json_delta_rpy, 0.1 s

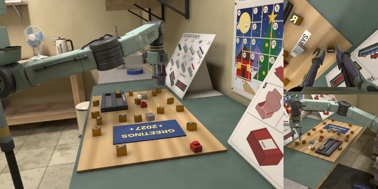R 797 208 919, 0 0 -100, 75 66 0, 34. Camera 584 -831 1177, 12 95 -28, 99 -14 -7

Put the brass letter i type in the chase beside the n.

{"arm": {"position": {"x": 0.2, "y": 0.5, "z": -6.0}, "rotation": {"roll": 0.0, "pitch": 0.0, "yaw": 0.3}}}
